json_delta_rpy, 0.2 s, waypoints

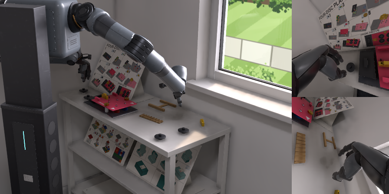R 376 -537 116, 23 -14 -96, 90 40 16, 40, tips 16 8 123, 27 84 125, 6 44 75, -13 40 67. L 471 33 139, 0 0 -100, -99 -11 1, 28, tips 17 -25 123, 26 -69 124, 6 -70 125, -13 -41 66. Base. Camera -1542 -1036 849, 89 31 -34, 33 -94 0

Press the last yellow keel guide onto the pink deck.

{"right": {"position": {"x": -8.5, "y": -60.5, "z": -2.2}, "rotation": {"roll": -0.1, "pitch": -2.5, "yaw": -3.5}, "thumb": {"thumb_x": 0.1, "thumb_y": -0.3, "thumb_z": 0.0}, "index": {"index_x": -0.1, "index_y": 0.2, "index_z": 0.0}, "middle": {"middle_x": 0.0, "middle_y": 0.0, "middle_z": 0.1}, "ring": {"ring_x": -0.2, "ring_y": 0.1, "ring_z": -0.5}}, "left": {"position": {"x": -0.3, "y": 0.8, "z": -0.1}, "thumb": {"thumb_x": 0.0, "thumb_y": 0.1, "thumb_z": 0.0}, "index": {"index_x": -0.4, "index_y": -0.2, "index_z": 0.0}, "middle": {"middle_x": 0.0, "middle_y": 0.1, "middle_z": 0.0}, "ring": {"ring_x": -0.2, "ring_y": 0.0, "ring_z": 0.1}}}
